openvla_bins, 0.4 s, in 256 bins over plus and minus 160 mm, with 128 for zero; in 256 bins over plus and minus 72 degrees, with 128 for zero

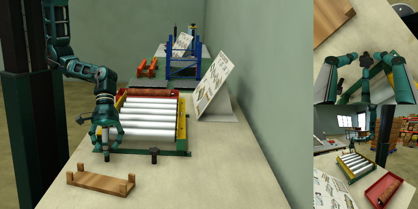R -173 148 1115, -2 95 32, -9 -32 94, 46, tips 0 -31 153, 27 16 152, -27 16 152. Base. Camera 551, 1 -95 -32

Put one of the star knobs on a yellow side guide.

128 128 128 128 128 128 55 128 135 128 124 125 128 132 126 128 128 128 128
